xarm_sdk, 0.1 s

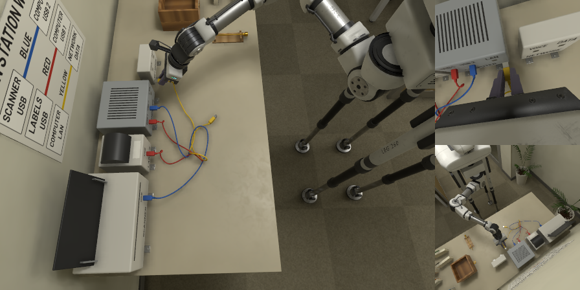R 883 -137 95, 57 -1 -82, 0 -100 0, 13. Base. Camera 688 420 890, 0 -35 -94, -100 3 -2
arm.set_servo_cartesian([883.0, -137.3, 95.2, 179.7, -34.6, -0.1])
arm.set_gripper_position(98)
base.move(0.0, 0.0, 0.0)

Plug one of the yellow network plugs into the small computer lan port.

arm.set_servo_cartesian([885.3, -125.8, 84.2, 179.8, -34.6, -0.1])
arm.set_gripper_position(28)
